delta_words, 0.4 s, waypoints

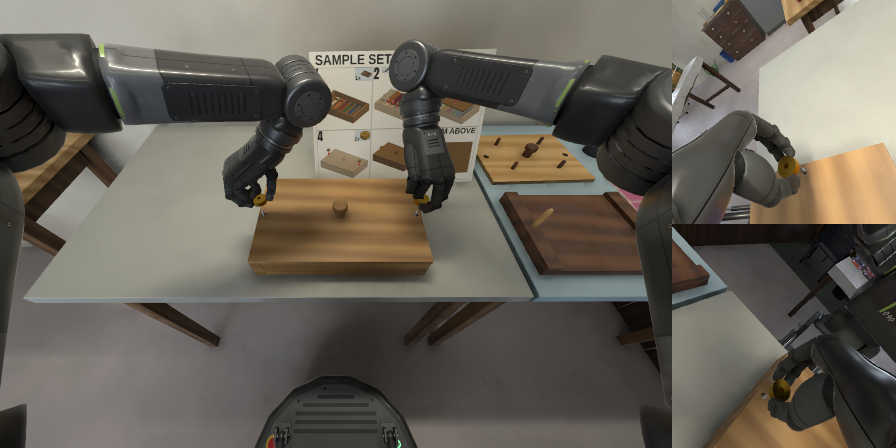R 172 359 335, 0 100 -1, 26 -1 -97, 20, tips 15 28 124, 24 62 126, 6 63 125, -10 43 56, -22 41 51. L -153 358 336, 0 100 -1, 96 0 26, 21, tips 15 -27 124, 23 -62 126, 7 -64 125, -10 -43 56, -22 -42 51. Base. Head 0 43. Camera 471, 0 80 60, 100 0 0

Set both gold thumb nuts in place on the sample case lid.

R left 1 down 11 away 1 tipleft 1 close 15t501509498i499496499m500496498r500500500l500500500 L left 2 down 12 away 1 tipaway 0 close 15t501491499i499507498m500501500r500501500l501500501 B500500500 E499500
